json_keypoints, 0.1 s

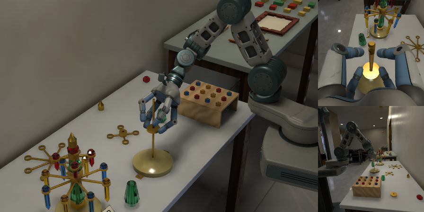R 549 178 191, 16 81 -57, 62 -53 -58, 58, tips 0 -36 155, 32 0 155, 0 42 157, -41 0 157. Base. Camera 25 1483 1142, 30 -79 -53, -93 -37 2
{"arm": {"points": [530.5, 81.1, 259.4, 524.9, 198.6, 213.5, 573.6, 156.9, 168.1], "thumb": [0.0, -35.9, 155.1], "index": [32.4, 0.0, 154.7], "middle": [0.0, 41.6, 156.9], "ring": [-41.4, 0.0, 156.9]}, "base": [0.0, 0.0, 0.000]}

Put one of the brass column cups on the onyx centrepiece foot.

{"arm": {"points": [529.4, 80.9, 214.6, 528.7, 194.3, 164.0, 568.1, 160.4, 127.3], "thumb": [0.0, -36.5, 155.3], "index": [32.3, 0.0, 154.7], "middle": [0.0, 30.7, 154.3], "ring": [-30.6, 0.0, 154.2]}}
